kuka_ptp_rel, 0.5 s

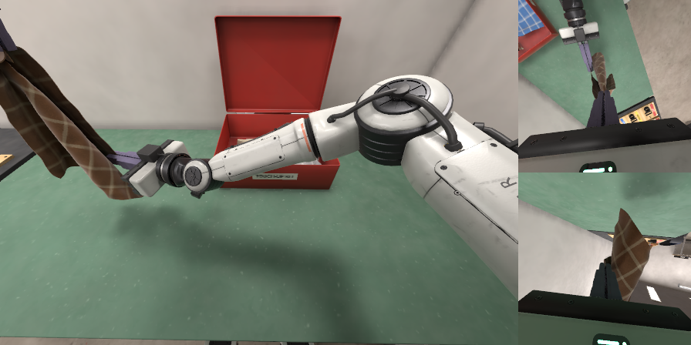R joints 97 -11 -117 81 148 25 -39, 477 341 994, 35 92 -14, -93 36 0, 2. L joints 153 31 -132 69 121 -114 87, 445 351 1232, 1 28 -96, -92 38 10, 3. Torso joints 310. Base. Head 0 46. Camera 151 0 1280, 70 0 -72, 0 -100 0

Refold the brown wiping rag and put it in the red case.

R: PTP_REL {A1 0.48, A2 3.76, A3 1.41, A4 2.33, A5 -2.94, A6 -3.85, A7 1.11}
R: GRIP(0.5)
L: PTP_REL {A1 0.99, A2 3.13, A3 1.69, A4 3.82, A5 -1.99, A6 1.22, A7 -6.42}
L: GRIP(5.3)
